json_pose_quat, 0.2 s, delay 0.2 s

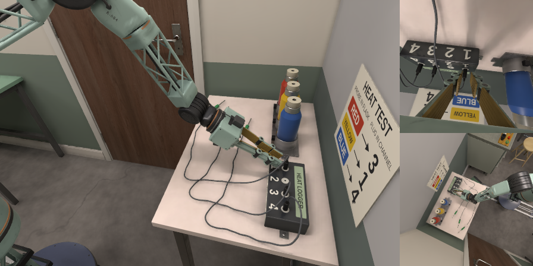R 1009 468 105, 85 -4 -52, 4 100 0, 27. Camera 945 -158 731, -24 73 -64, 96 26 -7
{"arm": {"position": [1.009, 0.468, 0.105], "rotation": [0.491, 0.020, 0.871, -0.009], "gripper": 0.027}}

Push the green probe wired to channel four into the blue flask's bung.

{"arm": {"position": [0.965, 0.488, 0.129], "rotation": [0.376, 0.162, 0.911, 0.040]}}
